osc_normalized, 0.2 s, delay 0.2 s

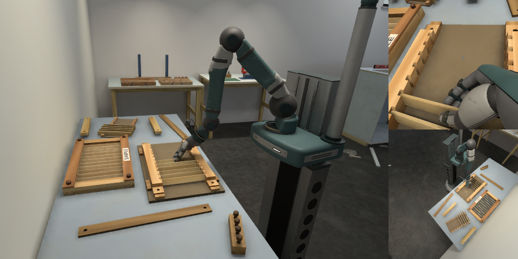R 453 -203 36, 73 26 -64, -15 -85 -51, 11, tips 15 32 125, 22 59 126, 4 57 124. Base. Camera 854 783 617, -41 -83 -37, -90 43 5

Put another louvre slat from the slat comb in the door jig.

[-0.005, -0.034, 0.071, -0.009, 0.006, 0.000, 0.71, 0.000, 0.000, 0.000, 0.000, 0.000, 0.000, -0.003, 0.008, 0.001, 0.000, 0.000, 0.000]
